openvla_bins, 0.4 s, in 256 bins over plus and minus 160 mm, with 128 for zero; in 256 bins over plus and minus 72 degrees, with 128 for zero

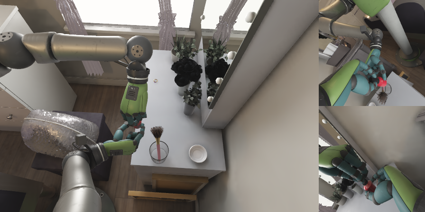R -81 66 647, 33 -65 69, 94 32 -15, 15, tips 16 26 124, 16 66 125, 6 45 63, -10 43 56, -22 42 51. L -79 35 611, 12 54 84, 32 -82 48, 8, tips 15 -35 124, 23 -58 125, 5 -58 125, -11 -43 56, -22 -41 51. Camera 824, 2 -49 -87

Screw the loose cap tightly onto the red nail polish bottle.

128 128 128 128 128 128 1 128 128 128 128 128 128 128 128 128 128 128 128 128 128 128 128 128 129 128 147 160 0 128 128 128 128 128 128 128 128 128 128 128 128 128 128 128
